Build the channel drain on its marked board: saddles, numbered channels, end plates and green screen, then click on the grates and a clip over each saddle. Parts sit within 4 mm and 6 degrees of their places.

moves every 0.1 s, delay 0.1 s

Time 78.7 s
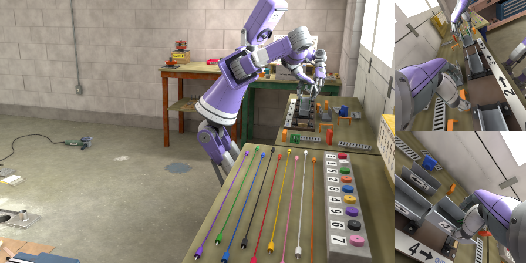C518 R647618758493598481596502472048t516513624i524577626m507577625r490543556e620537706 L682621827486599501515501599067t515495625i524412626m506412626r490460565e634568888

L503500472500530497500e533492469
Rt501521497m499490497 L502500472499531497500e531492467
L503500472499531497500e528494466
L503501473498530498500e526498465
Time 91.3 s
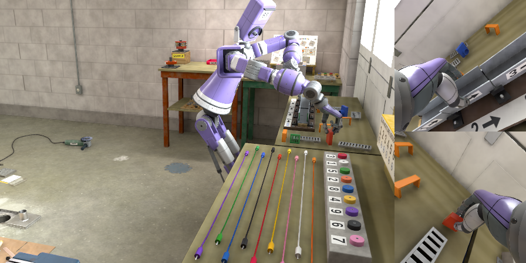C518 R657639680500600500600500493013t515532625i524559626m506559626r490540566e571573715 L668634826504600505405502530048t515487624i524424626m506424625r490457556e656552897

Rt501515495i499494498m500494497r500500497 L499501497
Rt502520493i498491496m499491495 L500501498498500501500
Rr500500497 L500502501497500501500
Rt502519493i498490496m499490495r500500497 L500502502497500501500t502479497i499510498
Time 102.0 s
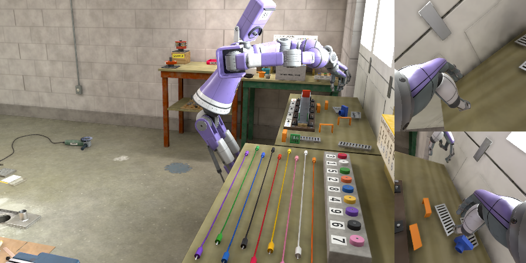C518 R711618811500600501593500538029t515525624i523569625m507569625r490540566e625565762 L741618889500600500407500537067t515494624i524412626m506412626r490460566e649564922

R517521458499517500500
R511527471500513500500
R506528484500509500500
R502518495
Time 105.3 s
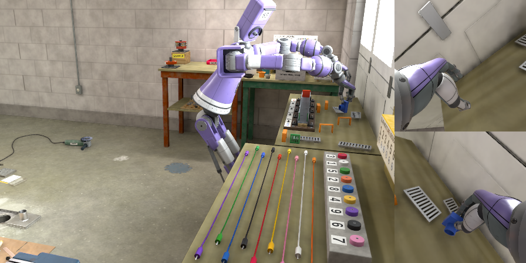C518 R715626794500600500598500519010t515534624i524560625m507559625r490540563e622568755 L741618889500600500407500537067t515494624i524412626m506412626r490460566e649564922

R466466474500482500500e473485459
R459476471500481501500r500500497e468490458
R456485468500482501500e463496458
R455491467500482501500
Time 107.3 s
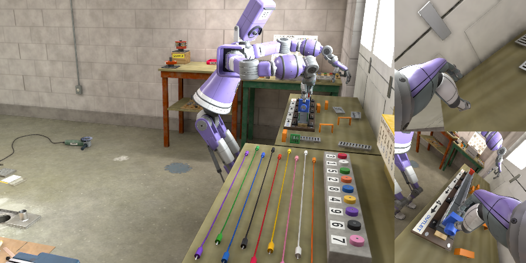C518 R640615739501600500529500596010t515534624i523560625m507559625r490543556e563572714 L741618889500600500407500537067t515494624i524412626m506412626r490460566e649563922

R501501499502497500500
R501502498504494499500
R501504498
R500508499
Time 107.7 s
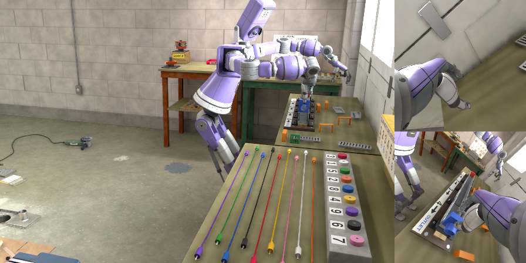C518 R641616739502600503524496597010t515534624i523560625m507559625r490543556e565573714 L741619889500600500407500537067t515494624i524412626m506412626r490460566e649563922

R500515500
R500521500
R500524500
R500524500
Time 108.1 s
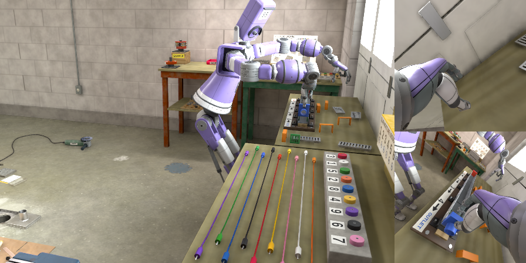C518 R641624739501600503524496597010t515534624i523560625m507559625r490543556e565575714 L741618889500600500407500537067t515494624i524412626m506412626r490460566e649563922

R500521500
R500517500
R500509500
R499505500
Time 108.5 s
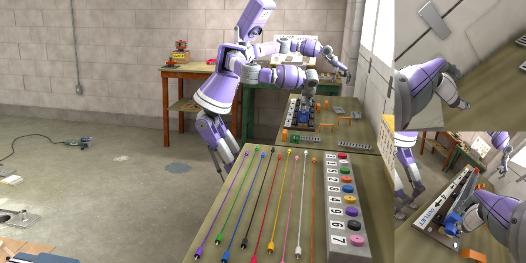C518 R640631739501600503524496597010t515534624i523560625m507559625r490543556e565577714 L741619889500600500407500537067t515494624i524412626m506412626r490460566e649563922

R499501498t501516495m499490496
R499500497
R500501497
R500503499
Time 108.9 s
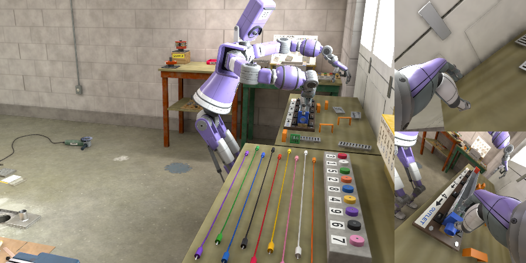C518 R640631738501600503524496597010t515533624i523559625m506558625r490543556e565577714 L741618889500600500407500537067t515494624i524412626m506412626r490460566e649563922

R500504501
R500504501
hold
R500502500
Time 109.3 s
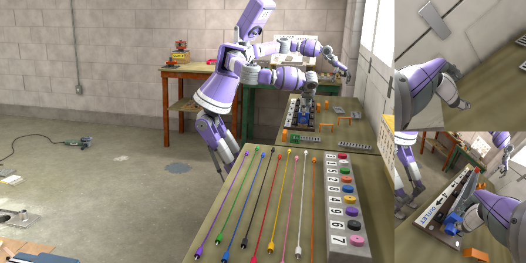C518 R640632738502600503524496597010t515533624i523559625m506558625r490543556e565578714 L741618889500600500407500537067t515494624i524412626m506412626r490460566e649563922

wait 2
R500501500t500509498i500496499m500496498 L494500502
R500500500t499500500i500499500m500499500 L488500503
Rt500499500i500501500m500501500 L483500505
Rt500499500i500502500m500502500 L483500505
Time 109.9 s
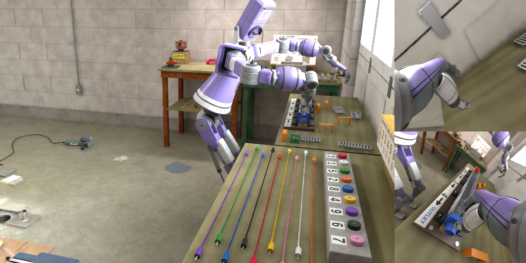C518 R640632738502600503524496597012t515532625i523560625m507559626r490543556e565578714 L738619890500600500407500537067t515494624i524412626m506412626r490460566e646563927

Rt500498500i500503500m500502500 L488500504
R500499500t500498500i500503500m500503500
R500491500t500493500i500506500m500508500r500499504e500494499
R500482500t500495500r500498506e500491499
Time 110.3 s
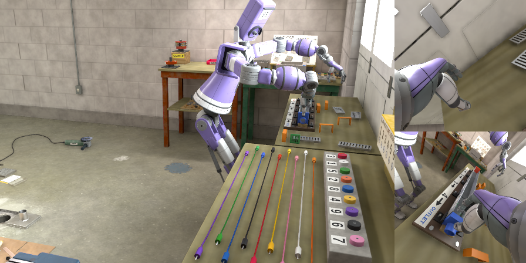C518 R640632738501600503524496597018t515530625i523563625m507562626r490543556e565577714 L734619891500600500407500537067t515494624i524412626m506412626r490460566e644563930

R500474500i500504500r500497507
R500471500r500499505
R500482500r500500504
R500493500r500500503
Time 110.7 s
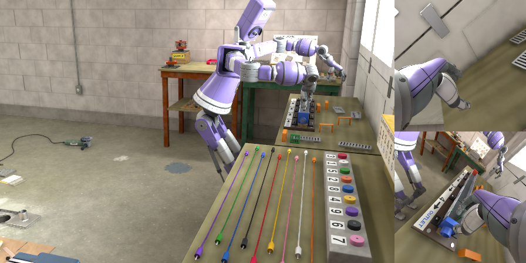C518 R640621738502600503524496597028t515525625i523568625m507568626r490540564e564574714 L734618891500600500407500537067t515494624i524412626m506412626r490460566e644563930

hold
hold
hold
B501498500
B503493500
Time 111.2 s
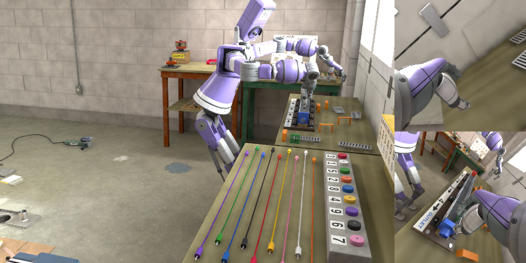C518 R640621738502600503524496597028t515525625i523568625m507568626r490540566e565574714 L734619891500600500407500537067t515494624i524412626m506412626r490460566e644563930

B505487500
B507482500
B509477500
B510473500
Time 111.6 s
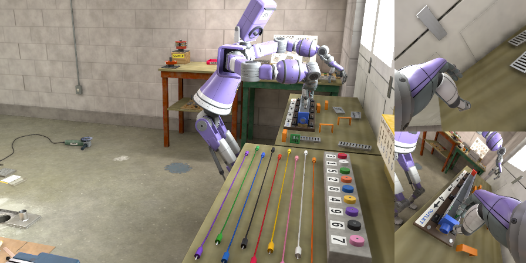C518 R641621732502600503524496597028t515525625i523568625m507568626r490540566e565574707 L734619885500600500407500537067t515494624i524412626m506412626r490460566e644563923

B512469500
B513466500
B514464500
B514462500
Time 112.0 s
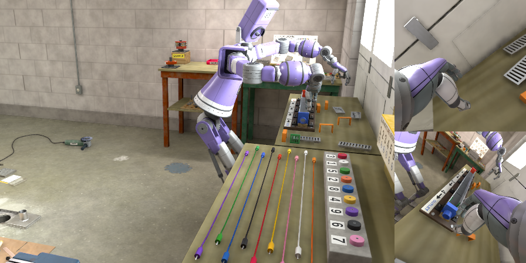C518 R642621718501600503524496597028t515525625i523568625m507568626r490540566e566574692 L735619871500600500407500537067t515494624i524412626m506412626r490460566e645563908

B515461500
B515462500
B515462500
B513465500
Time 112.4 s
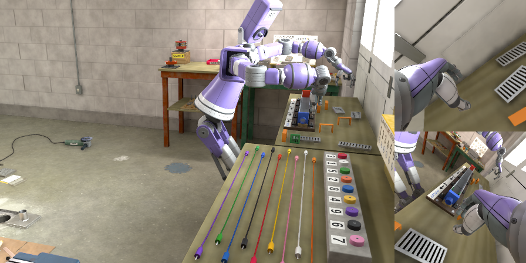C518 R643621701502600503524496597028t515525625i523568625m507568626r490540566e567574675 L736619853500600500407500537067t515494624i524412626m506412626r490460566e647563891

B512468500
B512470500
B511474500
B509477500
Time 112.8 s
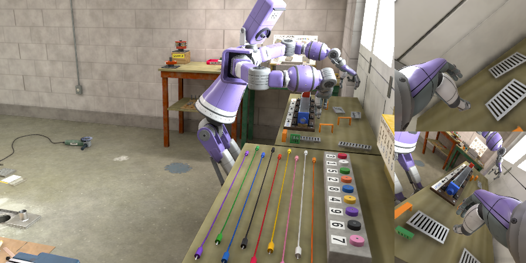C518 R644621686502600503524496597028t515525625i523568625m507568626r490540566e568574661 L737618839500600500407500537067t515494624i524412626m506412626r490460566e648563877

B507482500
B504488500
B502493500
hold
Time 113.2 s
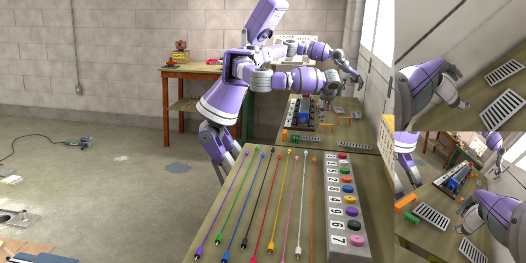C518 R644621679501600504524496597028t515525625i523568625m507568626r490540566e569574655 L738618832500600500407500537067t515494624i524412626m506412626r490460566e648563871

hold
hold
R487500502t500503500i500499500m500498500 L499500486
R472500503499501500500t501508498i500497499m500496498r500500499 L498500470
